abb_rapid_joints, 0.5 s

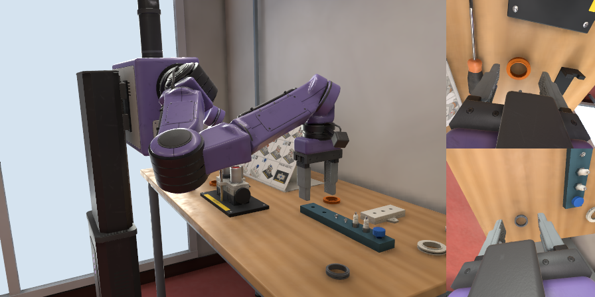R joints 127 129 60 136 -55 -134 -29, 273 -455 158, 1 1 -100, 100 -1 1, 60. L joints 94 60 60 138 -85 -84 13, 318 181 59, 0 0 -100, -100 2 0, 72. Torso joints 795. Base. Camera -248 -1070 416, 42 89 -19, 90 -44 -4
T_ROB_R: MoveAbsJ [127.3,129.5,60.4,135.7,-55.2,-134.2,-29.1], vmax, fine, tool0;
T_ROB_R: g_MoveTo 59.8;
T_ROB_L: MoveAbsJ [94.1,60.1,59.6,137.6,-85.1,-83.7,13.3], vmax, fine, tool0;
T_ROB_L: g_MoveTo 72.1;
Set_torso [794.5];
Set_base [0.0,0.0,0.0];

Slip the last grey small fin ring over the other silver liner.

T_ROB_R: MoveAbsJ [129.0,136.2,50.3,121.9,-78.6,-117.9,-55.4], vmax, fine, tool0;
T_ROB_L: MoveAbsJ [94.2,60.3,59.5,137.8,-85.1,-83.8,13.3], vmax, fine, tool0;
Set_base [-0.2,0.0,0.0];
